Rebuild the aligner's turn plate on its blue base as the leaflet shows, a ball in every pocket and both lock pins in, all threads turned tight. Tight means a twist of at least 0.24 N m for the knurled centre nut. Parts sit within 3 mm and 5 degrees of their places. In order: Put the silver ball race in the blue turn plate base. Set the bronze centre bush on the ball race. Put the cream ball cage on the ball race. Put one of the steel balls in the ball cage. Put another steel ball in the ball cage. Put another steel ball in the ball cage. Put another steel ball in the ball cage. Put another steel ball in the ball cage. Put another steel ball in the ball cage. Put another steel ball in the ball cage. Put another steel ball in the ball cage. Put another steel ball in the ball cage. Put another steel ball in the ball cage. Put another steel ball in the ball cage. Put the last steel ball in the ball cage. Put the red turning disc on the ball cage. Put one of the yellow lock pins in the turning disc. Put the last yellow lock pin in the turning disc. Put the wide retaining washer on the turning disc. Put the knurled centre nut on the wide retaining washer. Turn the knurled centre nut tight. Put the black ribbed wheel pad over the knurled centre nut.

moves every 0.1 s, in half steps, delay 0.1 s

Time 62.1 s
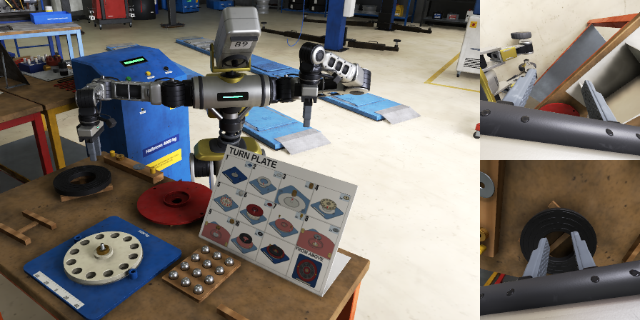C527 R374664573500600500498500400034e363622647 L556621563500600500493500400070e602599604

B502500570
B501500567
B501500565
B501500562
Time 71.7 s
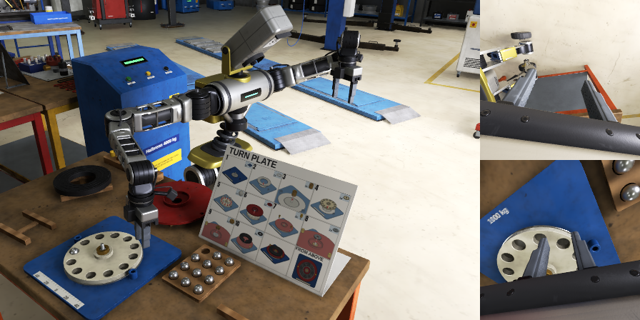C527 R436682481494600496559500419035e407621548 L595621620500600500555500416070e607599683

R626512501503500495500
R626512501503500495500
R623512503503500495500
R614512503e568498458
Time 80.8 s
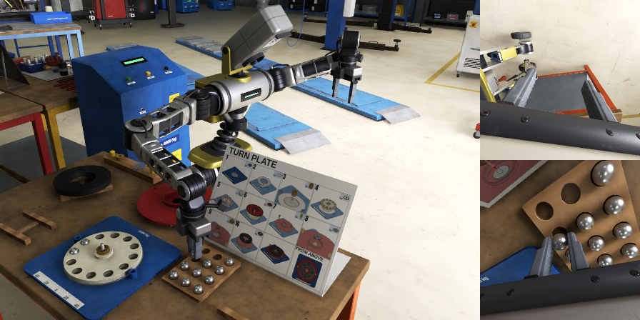C527 R469688480500600500559500419024e424623534 L595621620500600500555500416070e607599683

R414462490496500507500
R385480487493500508500
R377488485492500509500
R377492485494500510500
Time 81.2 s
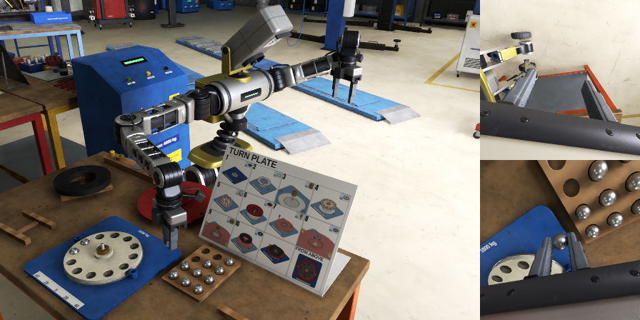C527 R446681477494600495559500419024e413621542 L595621620500600500555500416070e607599683

R377494485494500510500
R377496485492500509500e468504532 Le500498500
R376494487491500511500
R379494486491500511500
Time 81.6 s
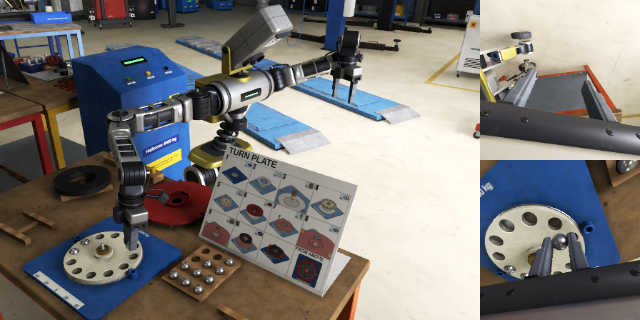C527 R423680474488599491559500419024e408620547 L595621620500600500555500416070e607599683

R376494487494500510500
R379498486492500509500
R381506487492500509500
R403522488495500509500
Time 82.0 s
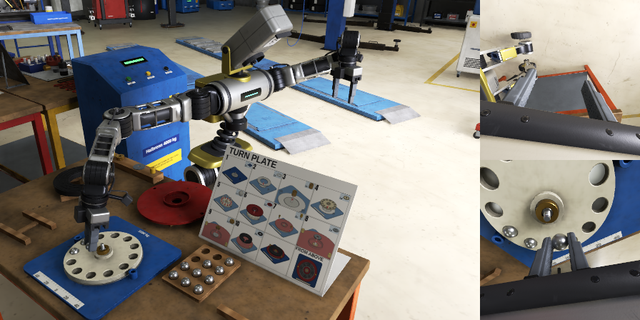C527 R397679471481597486559500419024e404620551 L595621620500600500555500416070e607598684

R442544492496500507500
R477550496
R494538499
R500520500
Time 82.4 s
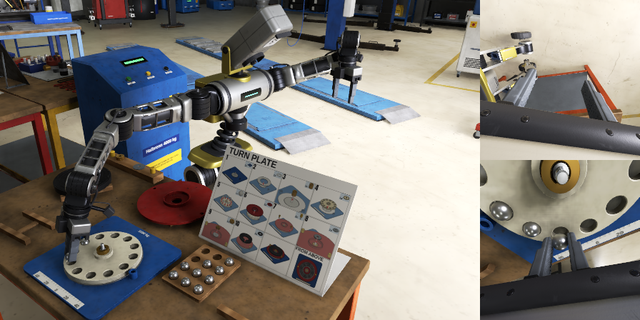C527 R385688470477596484559500419024e405621550 L595621620500600500555500416070e607598684

hold
hold
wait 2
R501500498500500500511
hold
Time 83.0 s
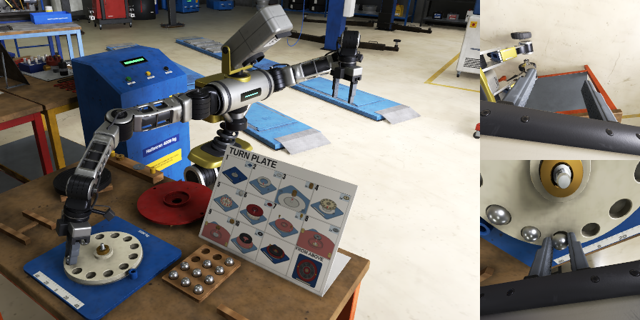C527 R385689470478596484559500419024e405621549 L595621620500600500555500416070e607598684

hold
hold
R500498500
R500488500
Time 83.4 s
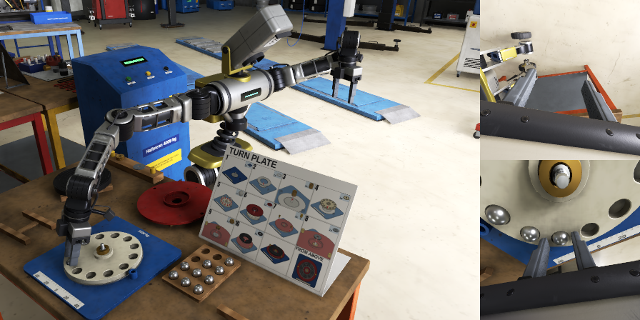C527 R385689470478596484559500419035e406621549 L595621620500600500555500416070e607598684

R503472502e494502510
R520452502501500498500e491504511
R543442501502500497500
R580462502504500493500
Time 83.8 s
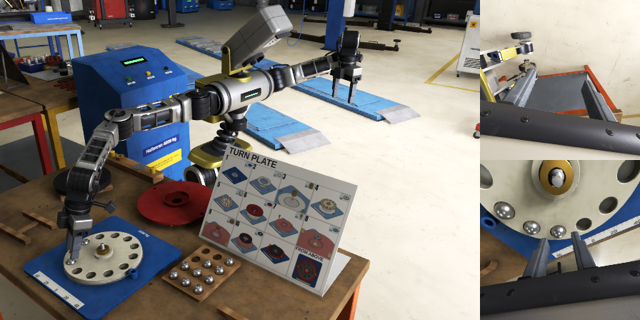C527 R389682470479596484559500419035e404621550 L595621620500600500555500416070e607599683

R613494504507500492500
R631512504507500492500
R633516505508500491500
R635514506508500491500
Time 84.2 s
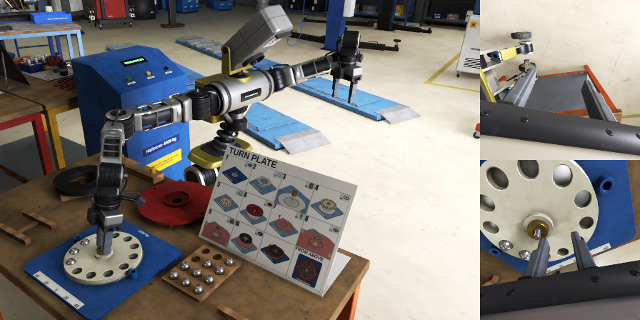C527 R413680471484598488559500419035e406621549 L595621620500600500555500416070e607599683

R633514505508500491500
R633516505508500491500
R632516506506500490500
R632514506506500490500
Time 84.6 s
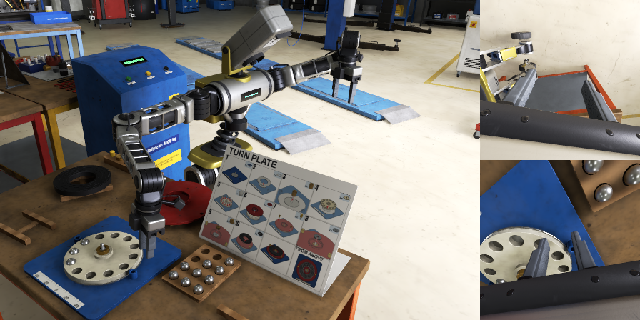C527 R441683472490599493559500419035e414621541 L595621620500600500555500416070e607599683

R631514504508500491500e561502459
R627514503508500491500e566498457
R615512504506500490500
R583508504504500493500
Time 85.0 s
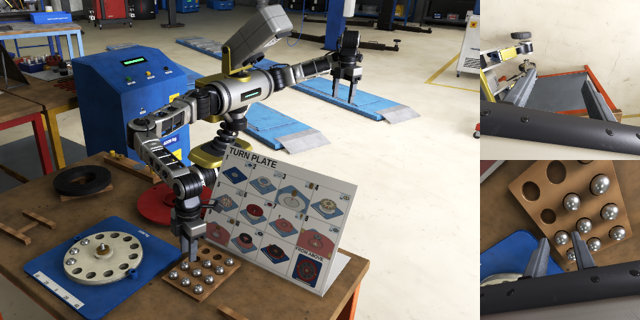C527 R469686473497600498559500419035e427621532 L595621620500600500555500416070e607598684

R552506502502500497500
R525504500
hold
hold
